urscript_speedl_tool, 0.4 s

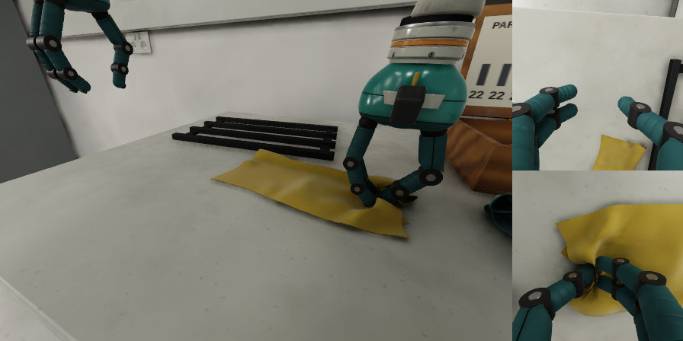R 153 143 231, -3 100 1, -86 -3 52, 0, tips 0 -12 146, 12 5 147, -12 5 146. L -240 16 351, 0 100 1, 42 -1 91, 44, tips 0 31 146, 12 -30 147, -12 -30 146. Base. Head 25 26. Camera 162, 0 44 90, 100 0 0

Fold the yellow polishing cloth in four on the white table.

speedl(in_tool([0.002, 0.016, -0.053, 0.12, 0.00, 0.00]), a=5) # right
rq_move(255) # right
set_thumb([0.000, 0.000, 0.000]) # right
set_index([0.000, 0.000, 0.000]) # right
set_middle([0.000, 0.000, 0.000]) # right
speedl(in_tool([0.000, 0.000, 0.000, 0.00, 0.00, 0.00]), a=5) # left
rq_move(167) # left
set_thumb([0.000, 0.000, 0.000]) # left
set_index([0.000, 0.000, 0.000]) # left
set_middle([0.000, 0.000, 0.000]) # left
set_base([0.000, 0.000, 0.000])
set_head([0.00, 0.00])
